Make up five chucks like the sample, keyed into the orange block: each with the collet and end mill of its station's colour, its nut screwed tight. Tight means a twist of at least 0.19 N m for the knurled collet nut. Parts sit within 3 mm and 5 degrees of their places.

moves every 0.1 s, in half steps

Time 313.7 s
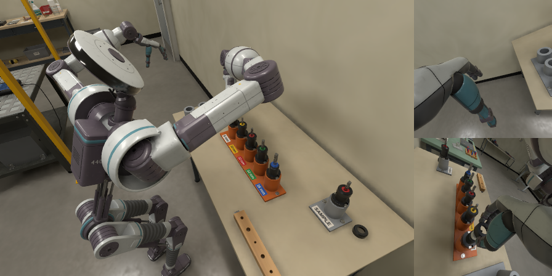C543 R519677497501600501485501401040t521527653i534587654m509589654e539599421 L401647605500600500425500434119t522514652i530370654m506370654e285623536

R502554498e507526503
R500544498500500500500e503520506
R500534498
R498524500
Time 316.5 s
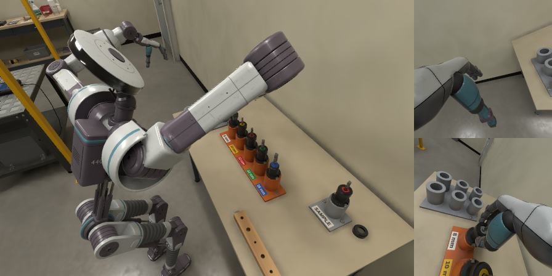C543 R519688497500600500495500600040t522527653i534587654m509588654e535565382 L401647605500600500425500434119t522514652i530370654m506370654e285623536

R502502500500526498500
R502502500500526500500
R502502500500526500500e531544477
R502502500500538500500e546570470
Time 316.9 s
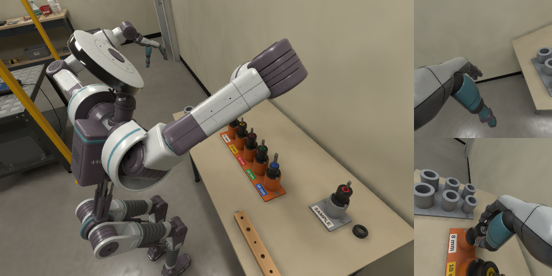C543 R519688497500600500516500599040t522527653i534587654m509588654e537568380 L401647605500600500425500434119t522514652i530370654m506370654e285623536

R502502500502558500500e554594473
R504502499502572500500e548596494
R504502499500586500500
R502502500500598500500e495510578
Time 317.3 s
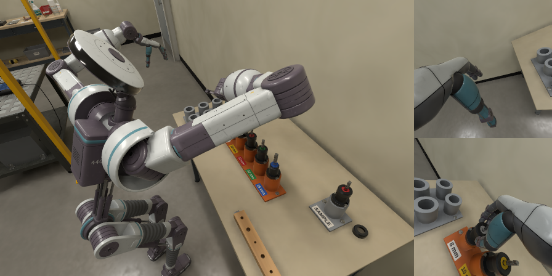C543 R519688497499600501566500575040t523527653i534587654m509588654e546584379 L401647605500600500425500433119t522514652i530370654m506370654e285623536

R500502502500608498500
R500502502498612498500e468486623
R500502500498614498500e462488624
R500502500498614498500e461498618
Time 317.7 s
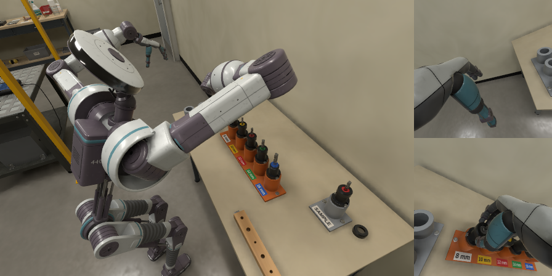C543 R519688497500600502600500504040t522527653i534587654m509588654e541583401 L401647605500600500425500434119t522514652i530370654m506370654e285623536

R500502500496614501500e467512603
R500502500496614501500e469516590
R500502498496588501500e469504568
R498500498496544501500
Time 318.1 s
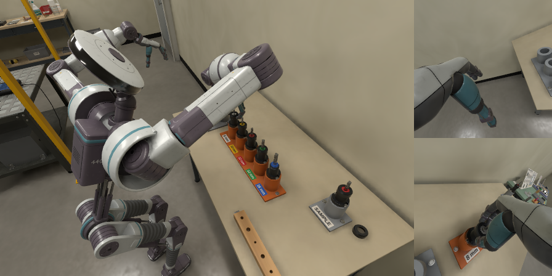C543 R519688497501600501579500439040t522527653i534587654m509588654e535585419 L401647606500600500425500434119t522514652i530370654m506370654e285623536

R498500498498512500500
hold
hold
R500502498t501516497i499492499m500493498
R500502498498496500500t499500500i500499500m500499500
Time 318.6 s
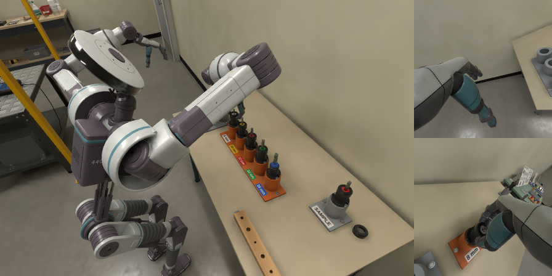C543 R519688497501600501578500438041t522527653i534587654m509588654e534584420 L401647605500600500425500434119t522514652i530370654m506370654e285623536

R500502498498494500500t500499500i500501500m500501500
R498502500500494502500
R498502500500490502500t500501500i500501500m500501500
R498502500500484500500t499500500i500501500m500501500
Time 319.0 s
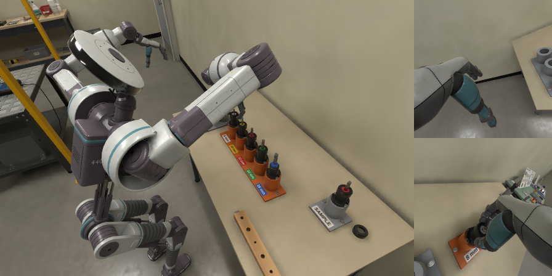C543 R519688497500600501581500441045t523524653i534589655m509590654e534584420 L401647605500600500425500434119t522514652i530370654m506370654e285623536

R500500500500472500500t499496500i500505500m500505500
R500500500500456500500t499494500i499508500m500507500e506482473
R500500498500428500500t499496500m500505500
R500500498500404500500i500502500e543516418
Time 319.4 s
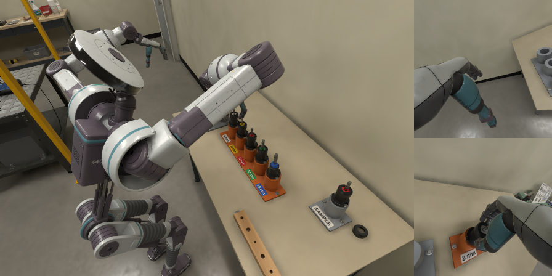C543 R519688498500600500596500471056t522519653i533596655m509596654e535582414 L401647606500600500425500434119t522514652i530370654m506370654e285623536

R502498498502392500500t500501500
R504500497502388502500e547520381
R502500498502388502500t500501500e536512376
R500500498502390502500
